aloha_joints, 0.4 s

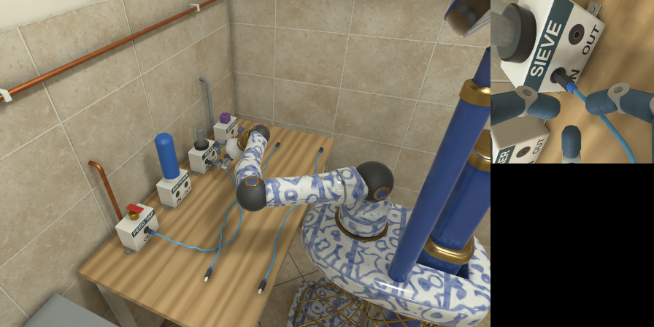R joints -36 92 -86 113 140 75 102, 648 -154 90, 74 -6 -67, -66 9 -74, 27, tips 0 -20 130, 20 10 132, -19 10 132. Torso joints 529. Camera 81 756 907, 35 -70 -63, -91 -42 -3
[-0.626, 1.599, -1.504, 1.967, 2.444, 1.306, 1.776, 0.19, 0.000, -0.020, 0.130, 0.020, 0.010, 0.132, -0.019, 0.010, 0.132, 0.529]

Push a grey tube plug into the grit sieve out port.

[-0.676, 1.532, -1.491, 2.081, 2.420, 1.179, 1.964, 0.24, 0.000, -0.025, 0.133, 0.022, 0.012, 0.133, -0.022, 0.012, 0.133, 0.530]
